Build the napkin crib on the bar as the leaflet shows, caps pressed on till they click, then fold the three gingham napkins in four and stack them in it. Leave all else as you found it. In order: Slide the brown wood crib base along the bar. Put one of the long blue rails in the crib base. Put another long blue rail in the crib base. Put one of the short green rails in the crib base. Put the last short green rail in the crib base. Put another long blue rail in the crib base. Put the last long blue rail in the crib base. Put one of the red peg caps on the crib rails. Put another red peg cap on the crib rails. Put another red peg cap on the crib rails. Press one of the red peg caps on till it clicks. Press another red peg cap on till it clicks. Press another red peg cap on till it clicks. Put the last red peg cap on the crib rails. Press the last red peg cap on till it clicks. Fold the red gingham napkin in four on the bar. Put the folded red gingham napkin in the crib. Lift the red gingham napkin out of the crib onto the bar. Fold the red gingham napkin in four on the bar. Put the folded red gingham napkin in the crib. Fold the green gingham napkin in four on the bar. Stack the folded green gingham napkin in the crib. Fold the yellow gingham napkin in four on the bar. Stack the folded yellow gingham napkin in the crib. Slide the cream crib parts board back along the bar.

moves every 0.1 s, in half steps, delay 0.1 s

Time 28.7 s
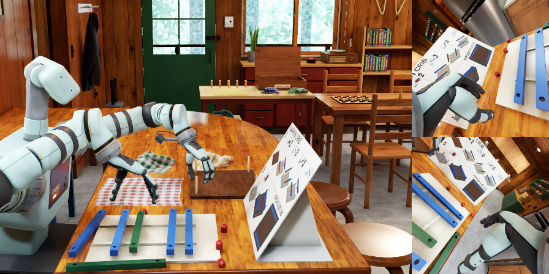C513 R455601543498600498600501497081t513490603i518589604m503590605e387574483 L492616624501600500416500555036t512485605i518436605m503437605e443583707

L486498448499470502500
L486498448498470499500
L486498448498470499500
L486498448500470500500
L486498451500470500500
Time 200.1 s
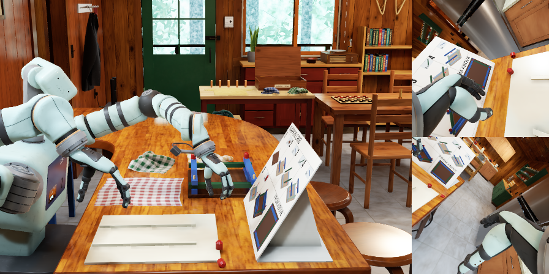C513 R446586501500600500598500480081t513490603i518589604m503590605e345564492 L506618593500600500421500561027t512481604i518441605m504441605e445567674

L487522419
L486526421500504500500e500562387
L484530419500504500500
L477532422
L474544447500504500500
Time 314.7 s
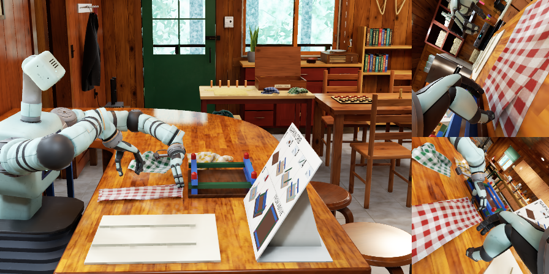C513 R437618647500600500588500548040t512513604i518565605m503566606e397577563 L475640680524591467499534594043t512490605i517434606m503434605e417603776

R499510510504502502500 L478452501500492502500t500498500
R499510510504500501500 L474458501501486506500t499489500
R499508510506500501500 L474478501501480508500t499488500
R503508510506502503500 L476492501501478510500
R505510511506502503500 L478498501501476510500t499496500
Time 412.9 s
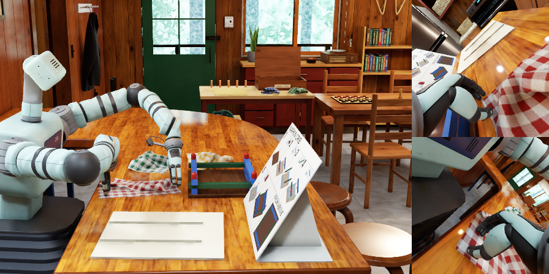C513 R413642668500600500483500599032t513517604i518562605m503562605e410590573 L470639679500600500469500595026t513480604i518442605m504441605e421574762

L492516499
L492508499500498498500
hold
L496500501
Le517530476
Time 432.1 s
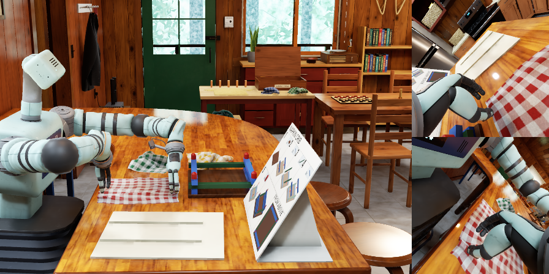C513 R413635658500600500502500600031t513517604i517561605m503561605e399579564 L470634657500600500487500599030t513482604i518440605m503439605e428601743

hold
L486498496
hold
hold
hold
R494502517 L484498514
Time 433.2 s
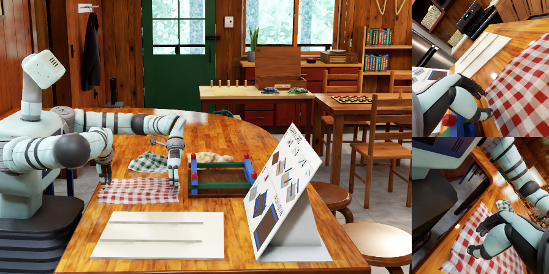C513 R413635666500600499501501600031t513517604i517561605m503561605e406577572 L470634667500600500490500599030t513482604i518440605m503439605e427602753

R488522547500498498500e541536545 L483516554500508500500
R487534537e534544535 L484530544
R489532525 L484530528
R492524515 L488522515
R493514507 L490512503
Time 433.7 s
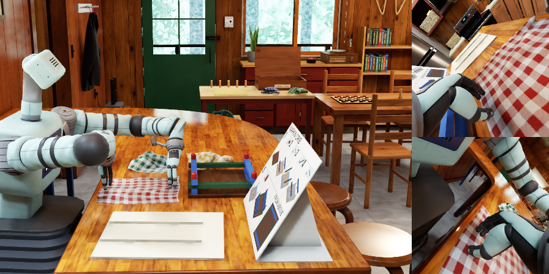C513 R412640677500600500499500600031t513517604i517561605m503561605e415581583 L468640681500600499494501600030t513482604i518440605m503439605e422606765

R492506503
hold
hold
hold
hold
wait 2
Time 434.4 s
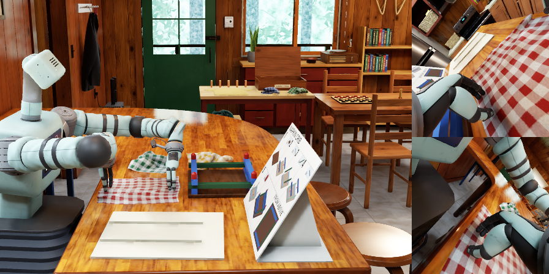C513 R412641678500600500499500600031t513517604i517561605m503561605e416582584 L467641682500600500494500600030t513482604i518440605m503439605e422607765

R494504499 L494498497
hold
L494500497
hold
hold
R492506503 L494502499
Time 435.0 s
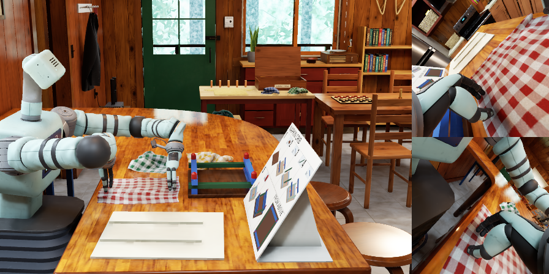C513 R412642677500600500499500600031t513517604i517561605m503561605e415582583 L468642682500600500494500600030t513482604i518440605m503439605e422607765

R492510503 L494506499
R492512503 L492508499
R492510503
R492510503
R492510503
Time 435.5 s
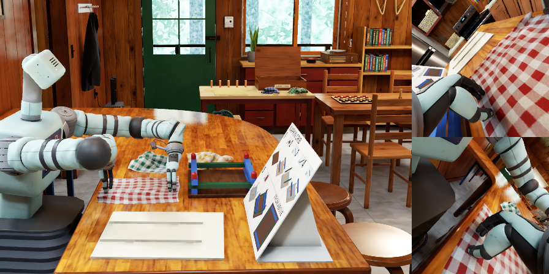C513 R412643677501600500499500600031t512517604i517561605m503561605e416583583 L468643682500600499494501600030t512482604i518440605m503439605e422608765

R494512503t500501500i501500500 L494502497
R494510503
hold
Rt501501500
Ri500500501 Lt501500500
Rt501502500
hold
Rt500505500i500496500m500495500 L496502499t500495500i500504500m500505500
R492508501i500495500
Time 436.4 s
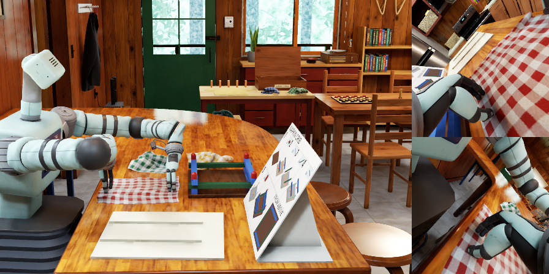C513 R412643678501600500499500600030t513518604i518560605m503561605e416584584 L467643681500600500494500600030t512482604i518440605m503440605e422608765

Rt500505500i500494500m500495500 Lt500495500i500504500m500505500
Rt500504500i500494500m500495500 L496504499t500495500i500505500m500505500
R494508501t500504500i500494500m500495500 Lt500495500m500505500
Rt500504500i500494500m500495500 Li500505500m500505500
Rt500504500i500494500m500495500 L496502498t501495500i500505500m500505500
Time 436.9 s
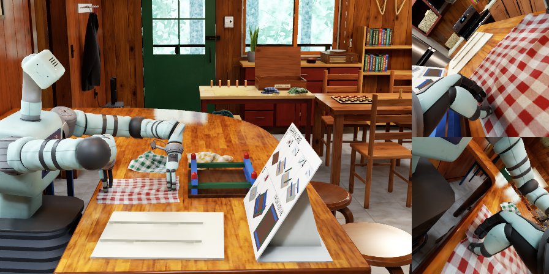C513 R412643678501600500499500600017t513523604i518554606m503553605e416584583 L467643682500600500494500600018t512477605i518446605m503447605e422608765

Rt500504500i500494500m500495500 Lt501495500i500505500m500505500
Rt500505500i500493500m500495500 Lt501495500i500505500m500505500
Rt500505500i500493500m500495500 Lt500494500i500505500m500505500
Rt500505500i500497499m500495500 Lt500494500i500505500m500505500
Rt500505500i500499499m500495500 Lt500494500i500505500m500505500
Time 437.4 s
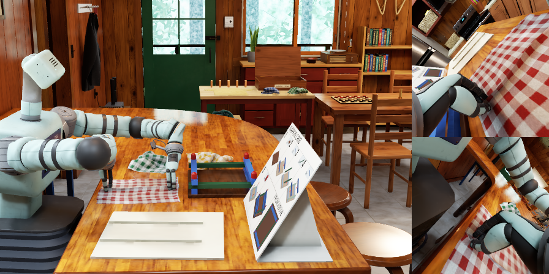C513 R412643678500600501499499600004t513529605i518546606m503546605e416583583 L467643682500600500494500600005t513471605i518453605m503454605e422608765

Rt500506500i500501499m500494500 Lt500494500i500506499m500505500
Rt500506500i500502500m500495500 L498504500t500493500i500506499m500505500
Rt501511496i499489496m500496498 L498504500t501491497i499506498m500503498
Rt503523490i498482492m501492495 Lt502479492i498513494m501508496
R494508501498500502500t504532484i497477488m501488493 L498504500t503468485i497519490m501511494
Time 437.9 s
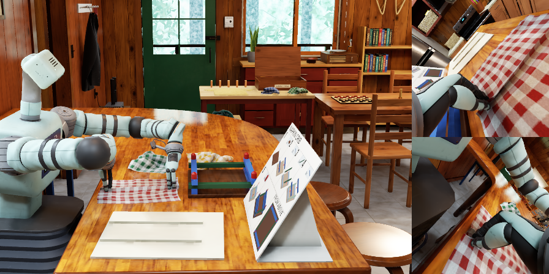C513 R412643678501600500499500600000t512532606i517543606m503541606e416583583 L467642681500600500494500600000t512469606i519458606m503459606e422608765

Lt504465483i498521489m502512494
R494506503
Ri496481489
hold
Lm502510494
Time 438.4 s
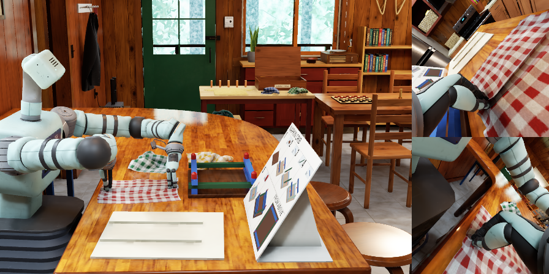C513 R412643678500600500499500600000t512533605i518539604m504541606e416583584 L468643681500600500494500600000t513467606i518458605m502461605e422608765

hold
hold
hold
Lt503467483
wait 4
L496504499
hold
hold
R492494501 L496490499
R492478503500500500500 L496476499502500500500
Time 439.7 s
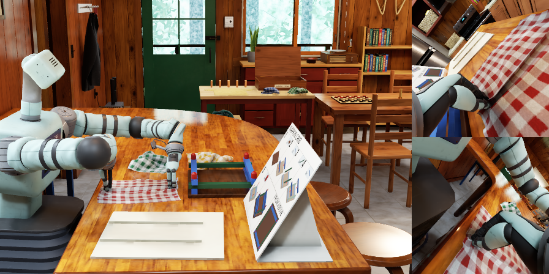C513 R412643678500600500499500600000t512533605i518539604m504541606e416583584 L468643681500600500494500600000t513467606i518458605m504461606e422608765

R491460507 L494460501
R493448511500502500500 L493450505
R495446522 L495446511500504498500
R496450532500502500500 L494448517500506498500
R499454538500504500500 L495450522500506498500
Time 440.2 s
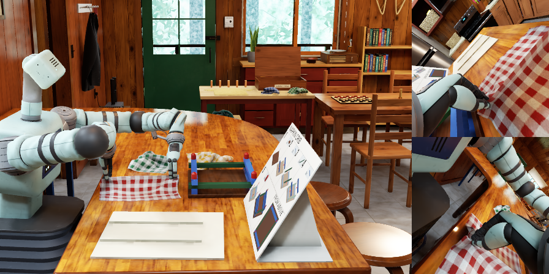C513 R412631679500600500500500600000t512534605i518539604m504541606e414574585 L468632683500600501494499600000t513467606i518458605m504461606e422602765

R501454538 L497450524500506498500
R501454536500504498500 L495452524500506500500
R499454536500504498500 L495452522500506500500
R499456538500504500500 L493452521500506498500
R499460542500504500500 L493456525500506498500
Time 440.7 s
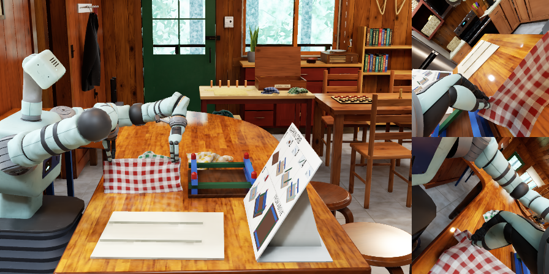C513 R414618689500600500503500600000t512533605i518539604m504541606e414565594 L470619691500600500497500600000t513467606i518458605m504461606e421594768

R498470550 L492468535
R497482556 L491478541
R495490552e521520545 L489486539
R496494544e517520538 L490490533
R496496532e519528527 L489494521
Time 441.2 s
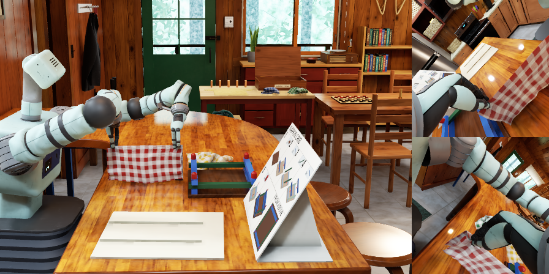C513 R415611702500600499504501600000t512533605i518539604m504541606e415559607 L471611701500600500498500600000t513467606i518458605m504461606e418590773

R494498519 L489496511
R493500507
hold
hold
hold
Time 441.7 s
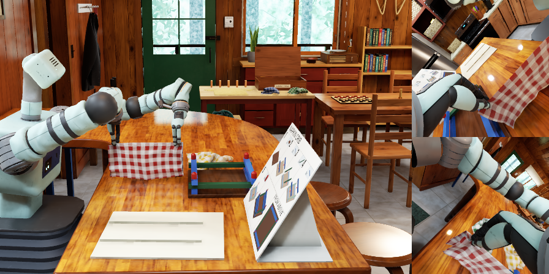C513 R415610707500600500504500600000t512533605i518539604m504541606e416558612 L471610706500600500498500600000t513467606i518458605m504461606e417590776

hold
hold
L487500492e521494464
Le516470468
L487500492502504498500e512456467
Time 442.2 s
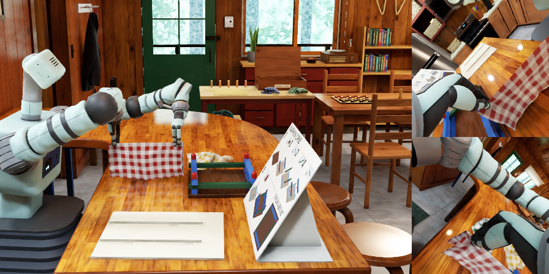C513 R415610707500600500504500600000t512533605i518539604m504541606e416558612 L471610706500600500498500600000t513467606i518458605m504461606e416588776

Le512460465
L485500492500504500500e515462462
Re517532496 Le516464456
L487502494e518462452
Le522476450
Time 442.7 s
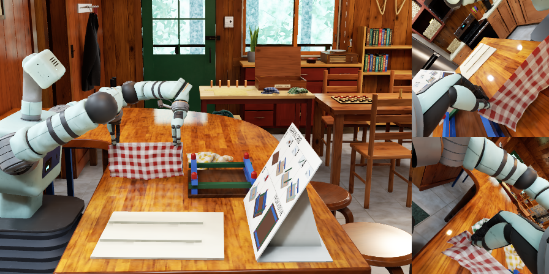C513 R415610707500600500504500600000t512533605i518539604m504541606e415558612 L471610706500600500499500600000t513467606i518458605m504461606e412573777

hold
hold
L487504494502502502500
hold
hold
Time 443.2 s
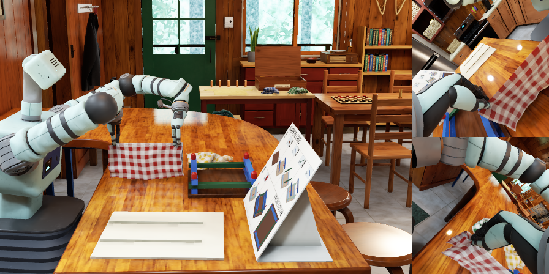C513 R415610707500600500504500600000t512533605i518539604m504541606e415558612 L471610706500600500499500600000t513467606i518458605m504461606e410567776

hold
L487504494
hold
R496502499
R495508493 L485512488
R494516487 L486520480
R493522479 L487526472e548544454
R494524471 L486528466e548552456
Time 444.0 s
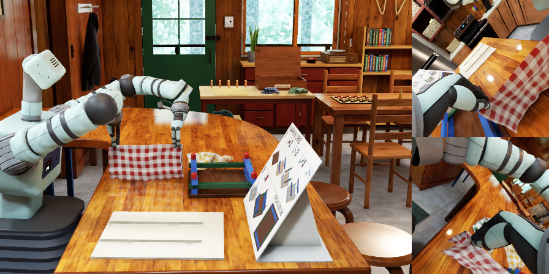C513 R415612706500600500504500600000t512533605i518539604m504541606e416559610 L471612705500600500499500600000t513467606i518458605m504461606e411568775

R494524467 L487528462e548552452
R492524467e513542477 L487524460e547552449
R492522465e513550459 L487522460500502498500e545552447
R492520465 L487522460
R492522467 L487524462
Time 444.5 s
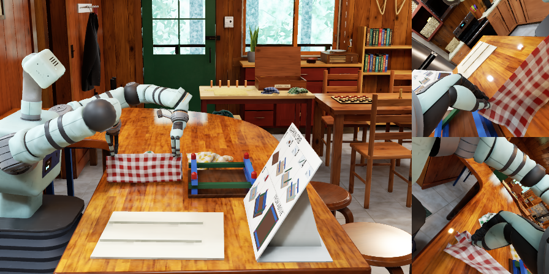C513 R415618697500600500504500600000t512533605i518539604m504541606e416562602 L471618696500600501499499600000t513467606i518458605m504461606e416575772

R494524469 L487522462
R494526469 L487526462
R492526469 L486526464
R492524471 L486526464
R494524471 L486526464
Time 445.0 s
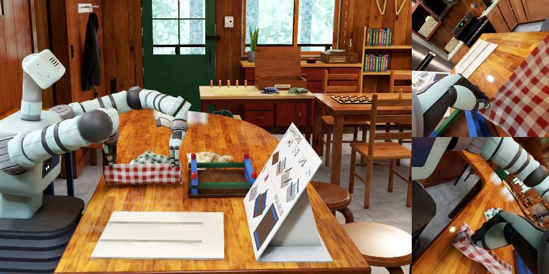C513 R414624687500600500504500600000t512533605i518539604m504541606e415568592 L470624686500600501499499600000t513467606i518458605m504461606e420579766

R492526471 L486526466
R492526471 L486526466
R492528471 L486524464
R494528471 L486524464
R494526471 L484526464e524534439
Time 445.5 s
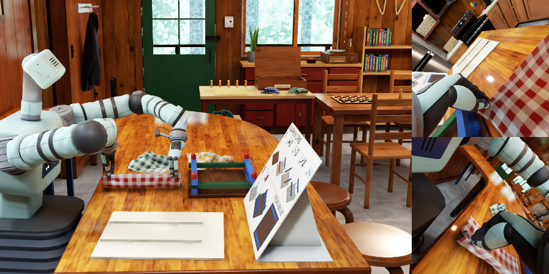C513 R414631678500600500504500600000t512533605i518539604m504541606e413573584 L470631677500600501499499600000t513467606i518458605m504461606e423582760

R492524471 L484526464e522534438
R492524471 L486520464e520536438
R492522469 L484520464
R492522467 L483520462
R492520469 L485518462
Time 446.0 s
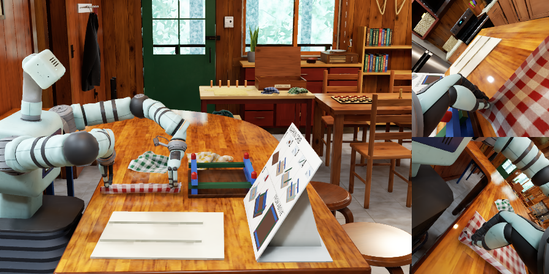C513 R414637669500600500504500600000t512533605i518539604m504541606e408578574 L470637668500600501499499600000t513467606i518458605m504461606e426584752

R493516473 L484514466
R495514479 L483514474
R494512487 L482510480
R493510493 L483506488
R492506499 L483504494500504500500
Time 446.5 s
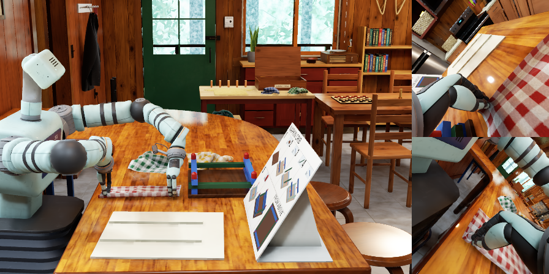C513 R414641661500600501504499600000t512534605i518539604m504541606e403581567 L470641660500600501499499600000t513467606i518458605m504461606e427586745

hold
hold
L480500497
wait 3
R494502503t505529485i496483490m500489494 L480502496t503468484i497520490m501510494
Rt503518491i498492495m499497496 L479502493t502479491i498510495m500502497
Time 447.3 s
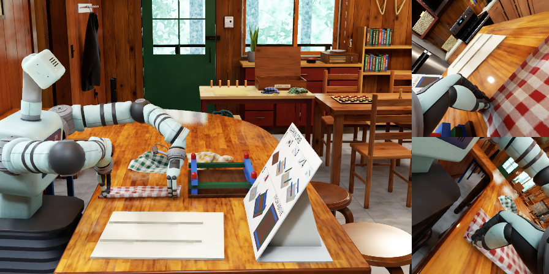C513 R414641661500600500504500600000t512534605i518539604m504541606e402581566 L470641659500600500499500600000t513467606i518458605m504461606e427587744

R494504501t502499498i500509501m499510500 L479502493t500500497i499494499m500487501
R494504499t501486500i500519501m500514500 L479502493t500513499i500484501m500479502
Rt503484500i500520501m501517500 Lt500516499i501484500m500483499
R494502501t501485501i499515500 L481500494i501486500m500489499
R494502501t500494500i499506500m500506500 L481500494t500506500i500494500m500496499
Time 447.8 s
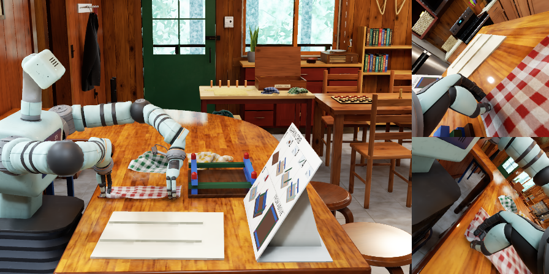C513 R414641660500600500504500600017t513525604i518554605m503554606e402581566 L470641658500600501499499600018t513475605i517446606m503444607e428587744

R494502501i500501500m500501500 L481500494i500498500m500499500
R494502501 L481502494
R494502501 L481502494
R494502501 L481500494
R494502499 L481500494
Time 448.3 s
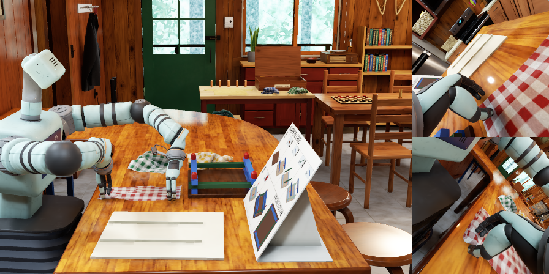C513 R414641659500600500504500600029t513519604i518560605m504560605e401581565 L470641657500600501499499600029t513481604i518440606m503440605e428587743

hold
R494504501 L479502493
R494504501
L480500496
R494502503 L480500496
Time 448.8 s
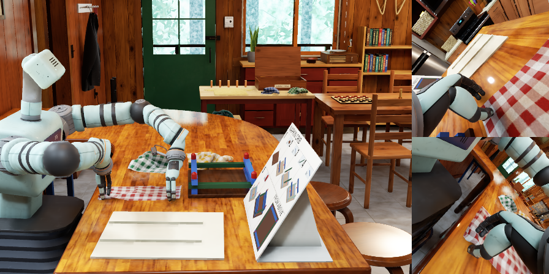C513 R414641657500600500504500600028t513519604i518560605m504560605e400581564 L469641656500600501499499600029t513481604i518440606m503440605e428587742

hold
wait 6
R493502507 L480500499
hold
hold
hold
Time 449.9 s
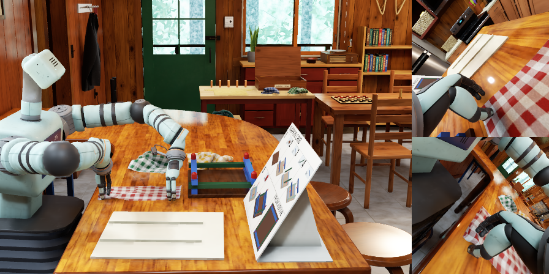C513 R413641658500600500504500600028t513519604i518560605m504560605e400581564 L470641656500600500499500600029t513481604i518440606m503440605e428587742

R495486505 L480484497
R495468505 L480468499
R495460507 L478460501
R495462507 L478464499e502506468
R495478505 L478480499502506500500e505512462
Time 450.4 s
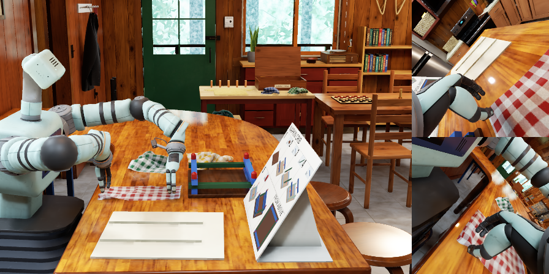C513 R414634658500600500504500600028t513519604i518560605m504560605e398578564 L469634657500600500499500600029t513481604i518440606m503440605e427584742

R495494505
hold
L480502497
hold
L480502497500504498500
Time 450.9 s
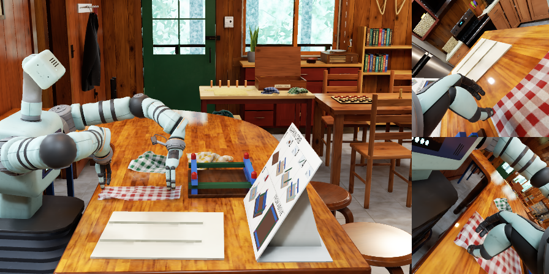C513 R414632658500600500504500600028t513519604i518560605m504560605e398576564 L469632657499600501499499600029t513481604i518440606m503440605e427581742

hold
hold
R500500502500506500500 L479500507500498500500
R504498501500512500500 L478498517500490500500
R506496501500518500500 L477498525500484502500
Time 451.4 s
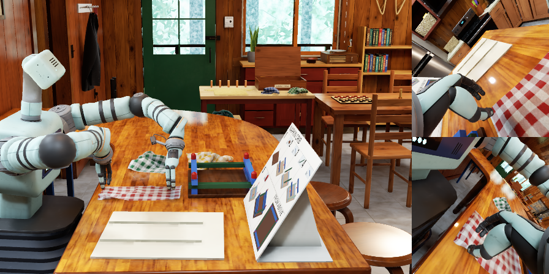C513 R414632658500600500507500600028t513519604i518560605m504560605e397576564 L469632658500600500496500600029t513481604i518440606m503440605e427581743

R508496501500522502500 L478496531502480502500
R510496501500522502500 L478494533502478502500
R510496499500522500500 L478496533500478502500
R510496499500522500500 L478496533500478500500
R512498500500524502500 L479494536500478500500
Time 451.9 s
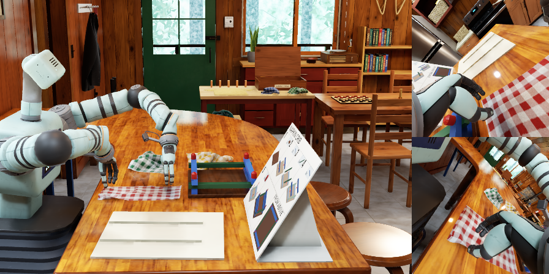C513 R418630657498600501527499596028t513519604i518560605m504560605e395574562 L465631666498600499476500597029t513481604i518440606m503440605e423574753

R510498499500524502500 L482496534502476502500
R510496499500522502500e513502510 L482496534502476502500e499496506
R510494497502522500500 L482494534500478502500
R510496497502522500500 L480494534500478502500
R510496499500522502500 L480496532502476500500
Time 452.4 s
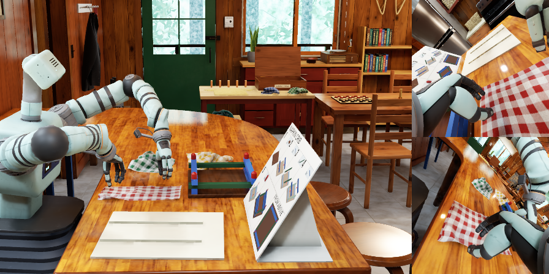C513 R423629655497600503547499588028t513519604i518560605m504560605e393571562 L461629676496600498456500590029t513481604i518440606m503440605e417565762

R510496501500524502500 L480498528502476500500
R512500503500524502500 L477502519500476502500
R513502506500522500500 L474504511500476502500
R513504510500522500500 L475506505500478500500
R513504512502522500500 L474508501500478500500
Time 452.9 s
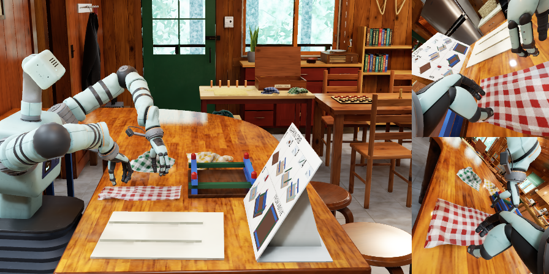C513 R428629655496600504565500576028t513519604i518560605m504560605e394570564 L456629681495600496437500578029t513481604i518440606m503440605e411557765

R513506512502522500500 L472508500500476502500
R513506512500522500500 L472508500500476502500
R512506514500522502500 L474508501500476500500e516502472
R512504514502524502500 L472508500500476500500e516502470
R512504514502524500500 L472508500500476502500e515504474
